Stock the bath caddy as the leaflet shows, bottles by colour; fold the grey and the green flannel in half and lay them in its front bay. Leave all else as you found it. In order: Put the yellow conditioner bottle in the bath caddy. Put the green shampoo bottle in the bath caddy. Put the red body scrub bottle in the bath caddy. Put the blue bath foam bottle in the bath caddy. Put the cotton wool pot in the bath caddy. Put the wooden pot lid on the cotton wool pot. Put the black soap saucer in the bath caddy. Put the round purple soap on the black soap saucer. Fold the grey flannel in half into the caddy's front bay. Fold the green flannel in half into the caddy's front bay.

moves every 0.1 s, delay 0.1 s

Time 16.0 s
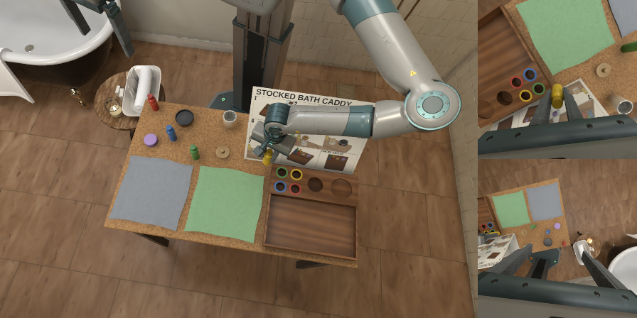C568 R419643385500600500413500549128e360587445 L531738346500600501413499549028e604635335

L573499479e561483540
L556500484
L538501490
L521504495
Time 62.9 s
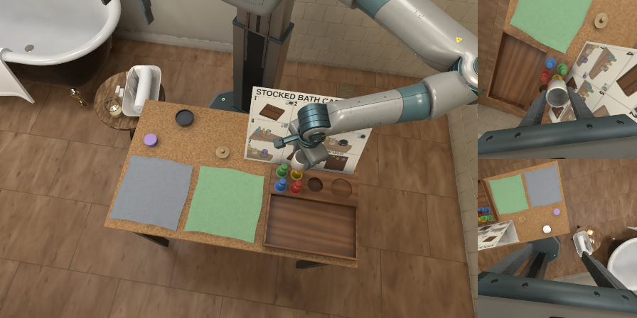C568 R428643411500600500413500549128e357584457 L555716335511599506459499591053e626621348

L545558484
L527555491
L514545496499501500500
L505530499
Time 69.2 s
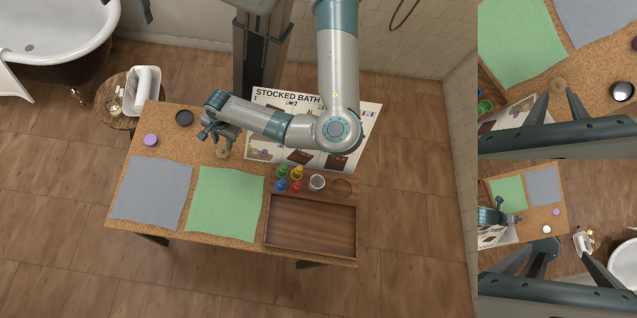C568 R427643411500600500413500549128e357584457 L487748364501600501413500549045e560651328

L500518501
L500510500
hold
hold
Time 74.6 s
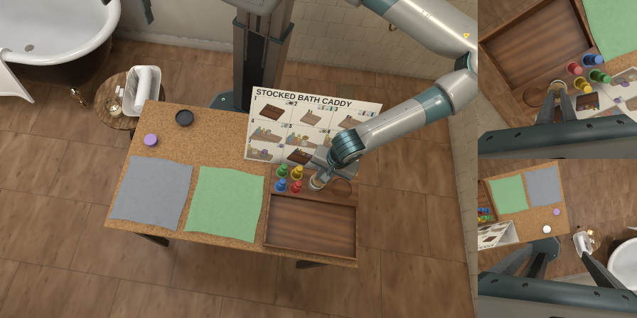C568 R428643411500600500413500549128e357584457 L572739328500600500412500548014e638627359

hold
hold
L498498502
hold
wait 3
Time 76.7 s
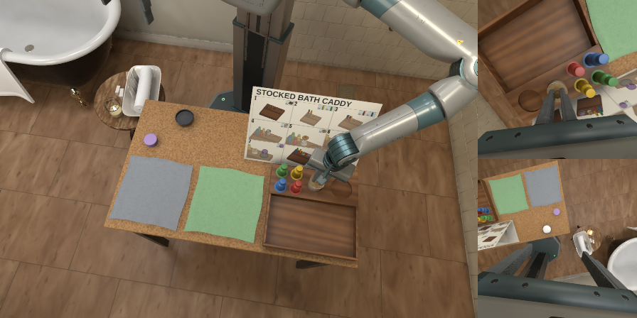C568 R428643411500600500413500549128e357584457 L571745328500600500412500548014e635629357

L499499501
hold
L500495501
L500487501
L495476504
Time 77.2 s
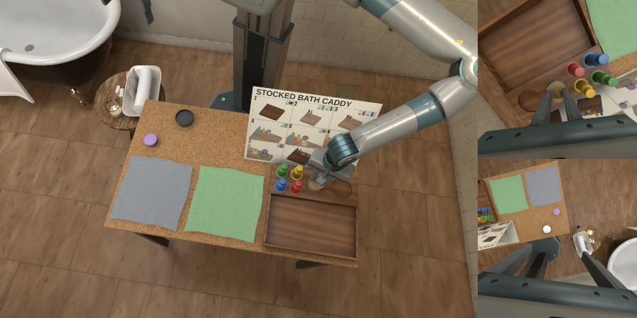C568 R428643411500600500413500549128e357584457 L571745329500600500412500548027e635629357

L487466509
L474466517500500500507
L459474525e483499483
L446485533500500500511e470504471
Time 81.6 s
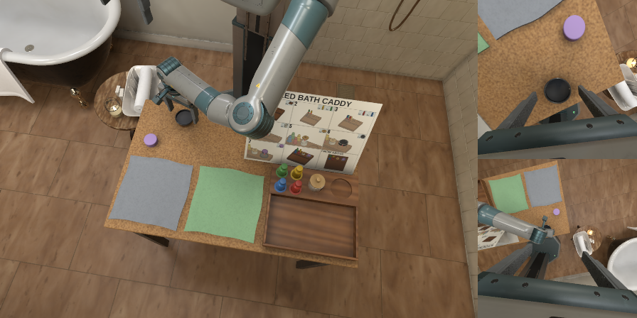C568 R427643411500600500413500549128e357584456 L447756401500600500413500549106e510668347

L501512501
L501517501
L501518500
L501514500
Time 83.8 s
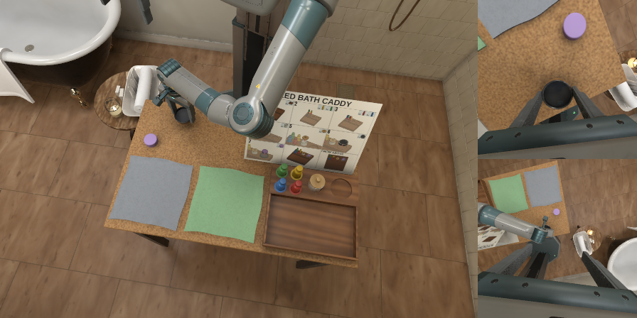C568 R427643411500600500413500549128e357584456 L447756401500600500413500549075e510670348

L516421491e507453473
L530424481500501500500e522453468
L543433472e538455465
L556449463500502499500e555462464
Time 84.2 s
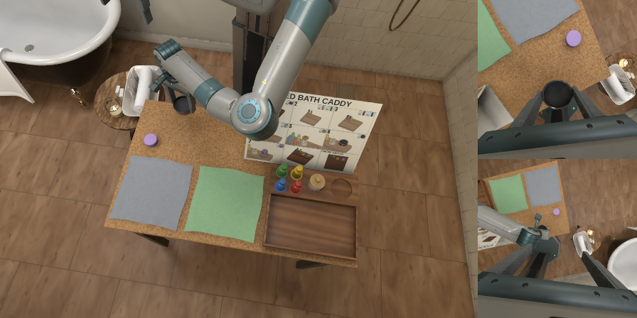C568 R427643411500600500413500549128e357584456 L452733397499600500413499549075e512656341

L565465457500502499500e570469466
L571480453500503499500e582476470
L574490452e591479475
L576495452500503499500
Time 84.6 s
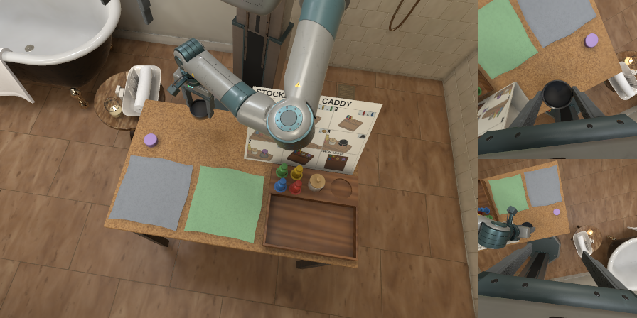C568 R427643411500600500413500549128e357584456 L471722384499600500414499551075e531646330

L577498453500503499500
L578499455
L579499457500502499500
L580499460500502500500e603480514
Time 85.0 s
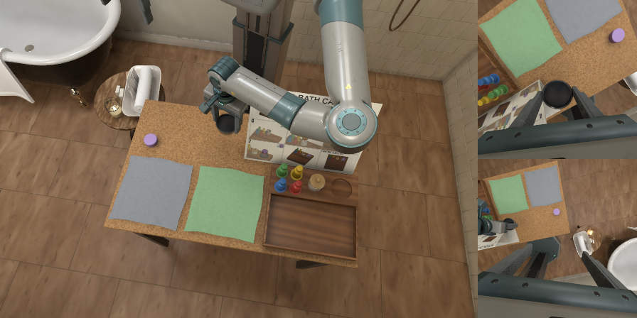C568 R427643411500600500413500549128e357584457 L495722369500600500416499554075e562641325

L580499462500503499500e599479521
L581499464e598479529
L581498466499503499500e595478536
L582498467e592480544
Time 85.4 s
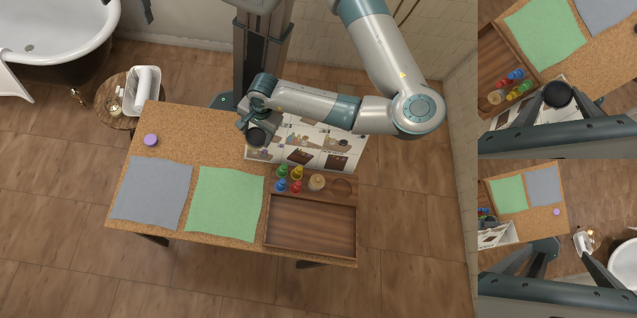C568 R428643411500600500413500549128e357584457 L519722357500600501417499556075e594635331

L582498467499503500500e585479550
L582499467
L582499467500503500500
L581499467
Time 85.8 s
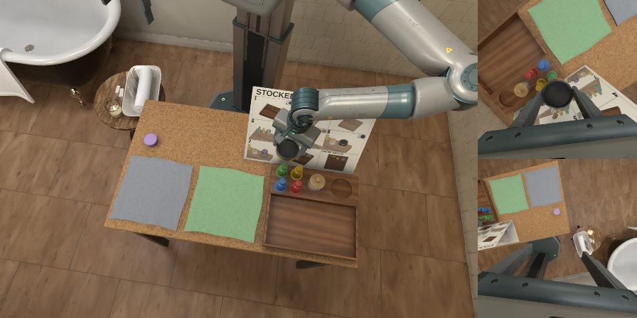C568 R428643411500600500413500549128e357584457 L545722346500600500419499558075e623628345

L582499467500503499500
L581500467
L581504467499503499500
L577516469
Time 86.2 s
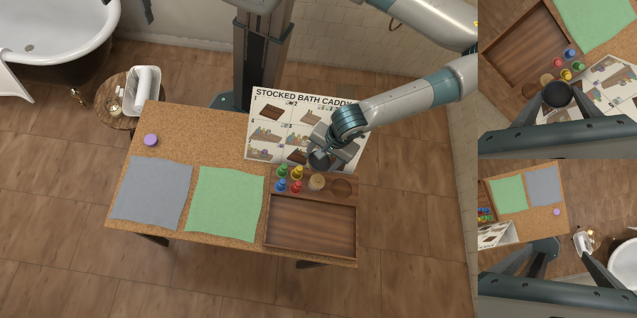C568 R428643411500600500413500549128e357584457 L570722335500600501420499561075e642624364

L570530472499502499500
L556546478499502499500
L540557484
L524553491
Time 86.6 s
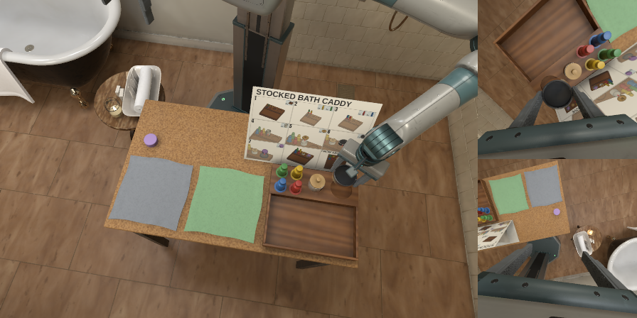C568 R428643411500600500413500549128e357584457 L591732326500600501422499562075e648622373

L512542496
L504528500
L501518502
L500510502
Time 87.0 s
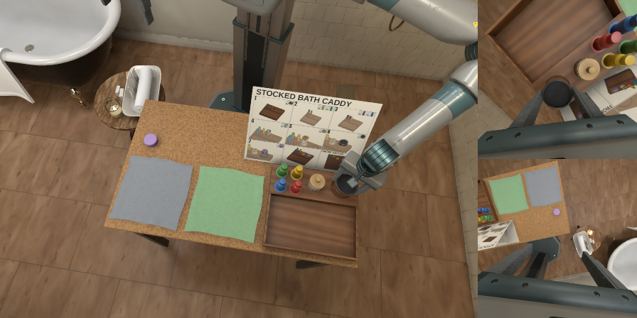C568 R428643411500600500413500549128e357584457 L596745324500600501422500563075e646625369

L500506502
hold
hold
hold
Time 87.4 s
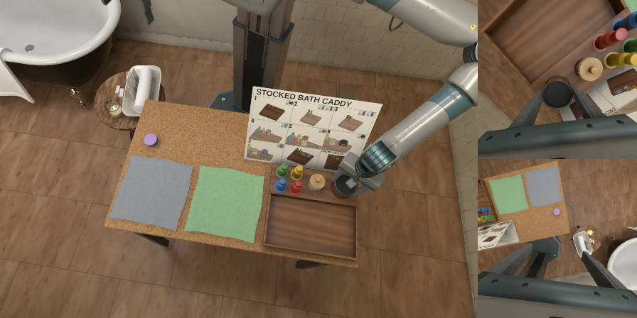C568 R428643411500600500413500549128e357584457 L596748325500600500422500563075e645626368

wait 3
L498498502
L497498502
hold
L498498502
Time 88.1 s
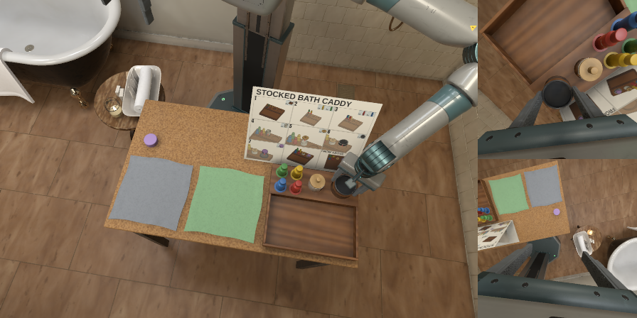C568 R428643411500600500413500549128e357584457 L595748325500600500422500563075e645626368

hold
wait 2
L500501501
L500505500
L500510500
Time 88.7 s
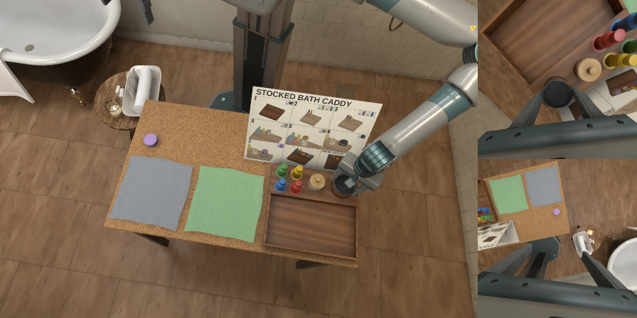C568 R428643411500600500413500549128e357584457 L595748325500600500422500563075e644626368

L500513500
L500513501
L500511501e493504491
L500508501e494501492
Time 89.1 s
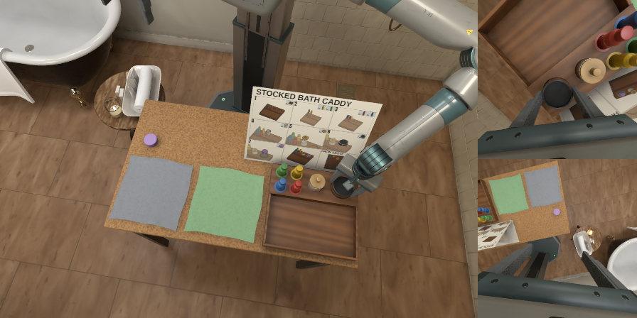C568 R428643411500600500413500549128e357584457 L595752325500600500422500563075e643628366

L500506501
hold
hold
hold
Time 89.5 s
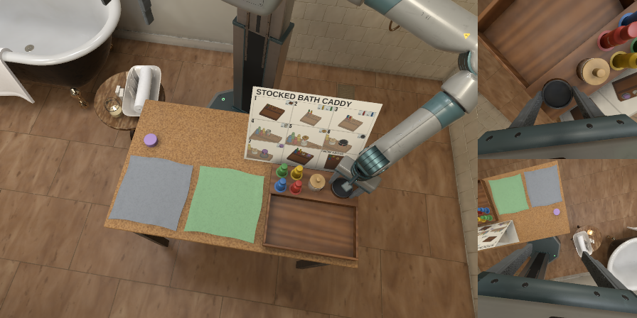C568 R428643411500600500413500549128e357584457 L595755324500600500422500563075e642628364

L499499501
hold
hold
L499499501500500500513
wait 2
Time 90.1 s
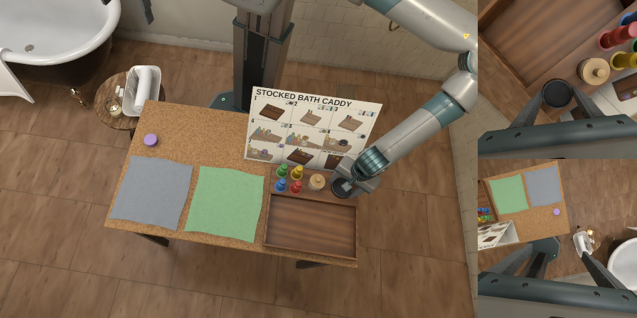C568 R428643411500600500413500549128e357584457 L595755325500600500422500563076e641628364

hold
L500495502
L499487502
L495471503
L486453505
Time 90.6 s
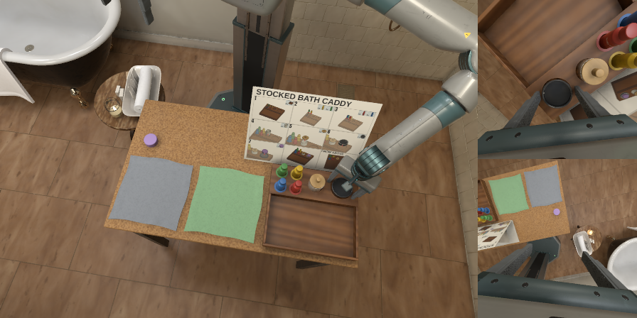C568 R428643411500600500413500549128e357584457 L595753325500600500422500563088e642628364

L471444509500499500500
L453446514
L437459519500498500500
L425475522
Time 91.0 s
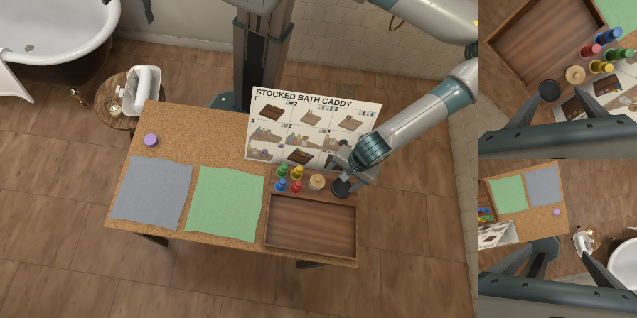C568 R428643411500600500413500549128e357584457 L588740327500600500422500562088e645625368

L418487524500498500497e461511455
L415494525500498500500e451512448
L414497526500497500500e442514445
L414498527e436516446
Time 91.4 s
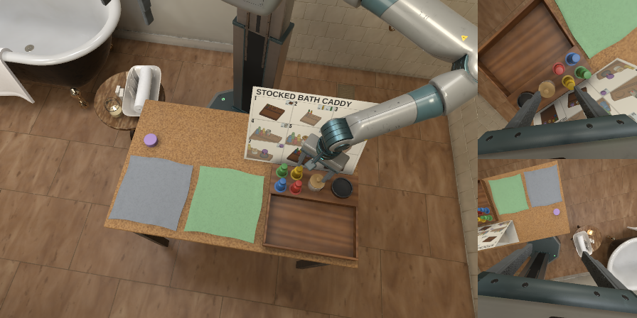C568 R428643411500600500413500549128e357584456 L561734334500600500420500560085e635627357

L414499527500498500500e430519448
L413499527500498501500e425520452
L413499527500498501500e419520456
L414499527501498501500e414518461
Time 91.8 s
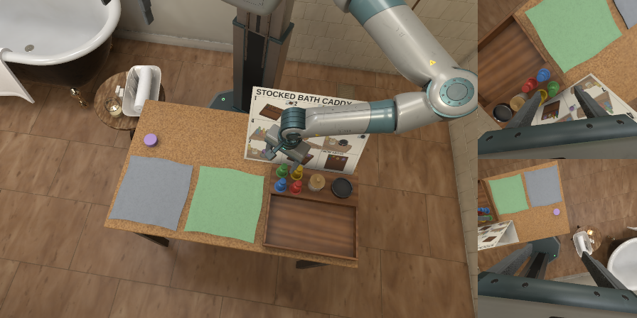C568 R428643411500600500413500549128e357584456 L537734341501600500419501558085e615632340

L413498527501497501500
L414498527
L414499527500498500500
L414499526500498500500e406516486
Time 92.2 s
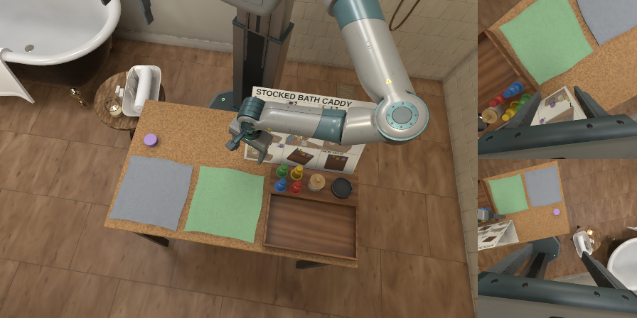C568 R428643411500600500413500549128e357584456 L510733348500600501417500556085e588638329

L414499526500498501497e406514493
L413499526500497501500e408512499
L414498527e410512505
L415499527500498501500e411511511
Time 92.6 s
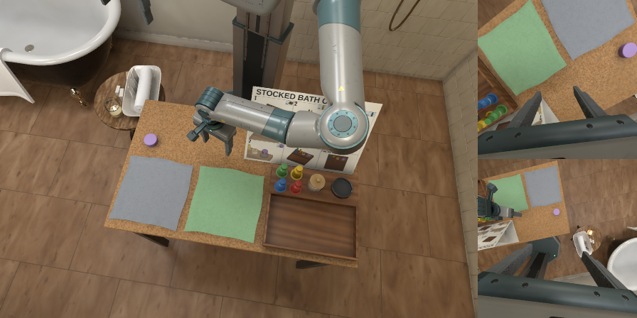C568 R427643411500600500413500549128e357584456 L480734357501600501416500554082e559643326

L414499526499498501500
L415499526499498501500
L415499526499497501500
L415499526e420507532
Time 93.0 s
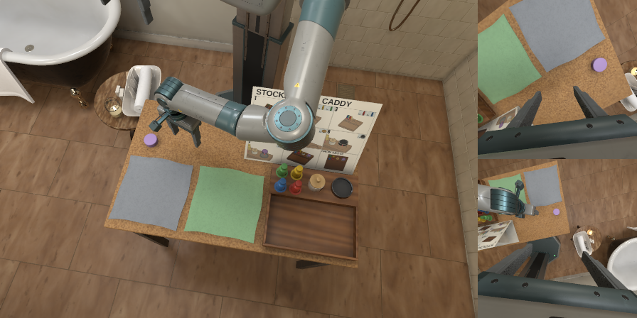C568 R427643411500600500413500549128e357584457 L453734365501600500415501552082e531646330

L416504525500498501500e423507537
L420513524500498501500e426511543
L431528521500498501500
L446545516
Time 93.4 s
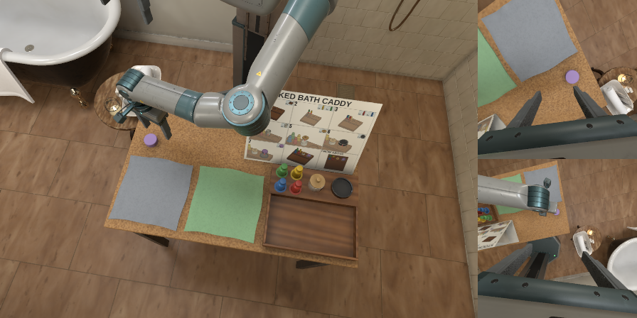C568 R427643411500600500413500549128e357584457 L430735372501600501413501550082e506649341

L464552510
L481547505
L492535502
L499524500
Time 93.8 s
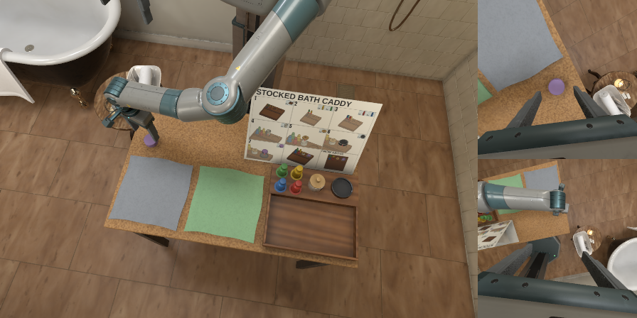C568 R427643411500600500413500549128e357583456 L415751376501600501413501549082e493658353

L501515500
hold
hold
hold
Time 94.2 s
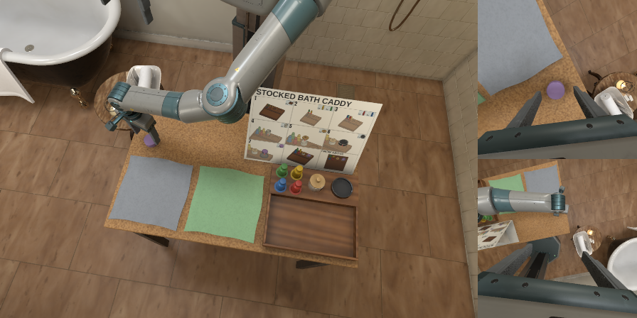C568 R427643411500600500413500549128e357584456 L414756376501600500413500549082e493662356

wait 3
L502499500
L503499499
hold
hold
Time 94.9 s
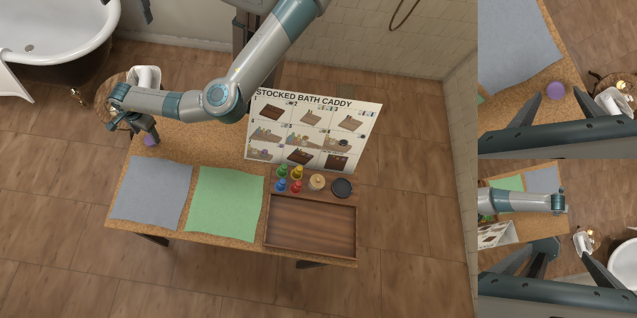C568 R427643411500600500413500549128e357584456 L415756376500600500413500549082e493662356

L502499500
hold
hold
L503506500
L504512499e500505503
